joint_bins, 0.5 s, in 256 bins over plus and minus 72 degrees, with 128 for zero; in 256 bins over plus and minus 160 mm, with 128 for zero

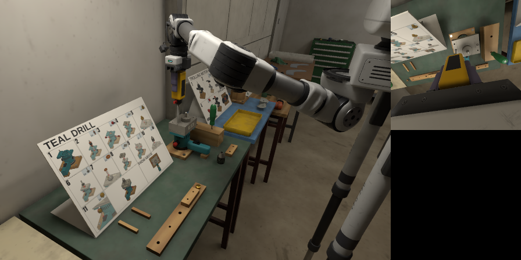R joints -47 110 83 86 70 99 -43, 779 13 312, -1 1 -100, 2 -100 -1, 42. Torso joints 669. Base. Camera 302 756 593, 41 -78 -47, -87 -49 5

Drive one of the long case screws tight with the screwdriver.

128 128 128 128 128 128 128 74 128 128 128 128
